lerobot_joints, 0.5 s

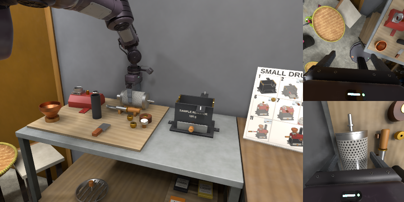R joints 79 27 -113 34 -65 17 28, 615 -364 69, 0 0 -100, -96 28 0, 100. L joints 138 40 -130 110 -73 31 152, 462 211 353, 0 0 -100, 0 -100 0, 110. Torso joints 839. Base. Camera -402 -496 439, 93 4 -36, 5 -100 2
{"right_j1.pos": 79.0, "right_j2.pos": 27.1, "right_j3.pos": -112.8, "right_j4.pos": 33.6, "right_j5.pos": -65.1, "right_j6.pos": 16.9, "right_j7.pos": 28.3, "right_grip.pos": 91, "left_j1.pos": 137.8, "left_j2.pos": 39.9, "left_j3.pos": -129.5, "left_j4.pos": 109.7, "left_j5.pos": -73.0, "left_j6.pos": 30.8, "left_j7.pos": 152.0, "left_grip.pos": 100, "t1.pos": 838.9, "forward.pos": 0.0, "left.pos": 0.0, "turn_left.pos": 0.0}

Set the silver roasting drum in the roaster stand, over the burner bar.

{"right_j1.pos": 78.9, "right_j2.pos": 26.6, "right_j3.pos": -113.1, "right_j4.pos": 32.6, "right_j5.pos": -65.2, "right_j6.pos": 17.4, "right_j7.pos": 28.0, "right_grip.pos": 56, "left_j1.pos": 137.8, "left_j2.pos": 39.9, "left_j3.pos": -129.5, "left_j4.pos": 109.7, "left_j5.pos": -73.0, "left_j6.pos": 30.8, "left_j7.pos": 152.0, "left_grip.pos": 100, "t1.pos": 838.9, "forward.pos": 0.1, "left.pos": 0.0, "turn_left.pos": 0.0}
